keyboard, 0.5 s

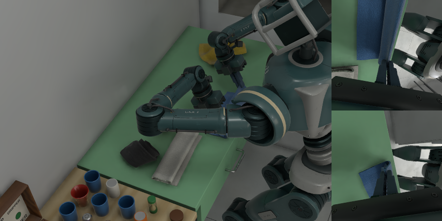R 180 1326 1531, 38 90 -20, 80 -43 -42, 4. L 84 1325 1335, 39 90 -20, 80 -44 -42, 4. Base. Camera 2174, -6 68 73, 100 8 0

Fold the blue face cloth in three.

R> a18 f16 w9 k2 l5 x4 L> a18 f16 w9 k3 l5 x4
